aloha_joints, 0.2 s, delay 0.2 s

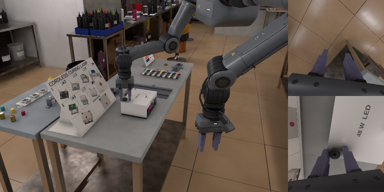R joints 22 -2 -19 67 -75 -85 8, 458 -57 101, 0 0 -100, -100 8 0, 35. L joints 75 98 -123 120 -46 -19 13, 198 478 166, 0 0 -100, 100 0 0, 40. Torso joints 614. Base. Camera 503 1125 693, -11 -89 -44, -99 12 0
[1.314, 1.709, -2.147, 2.089, -0.797, -0.338, 0.225, 0.43, 0.387, -0.039, -0.334, 1.168, -1.313, -1.476, 0.148, 0.37, 0.614, 0.000, 0.000, 0.000]

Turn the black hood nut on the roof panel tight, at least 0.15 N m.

[1.314, 1.709, -2.147, 2.089, -0.798, -0.338, 0.225, 0.43, 0.529, 0.069, -0.602, 1.113, -1.451, -1.226, -0.431, 0.37, 0.614, 0.000, 0.000, 0.000]
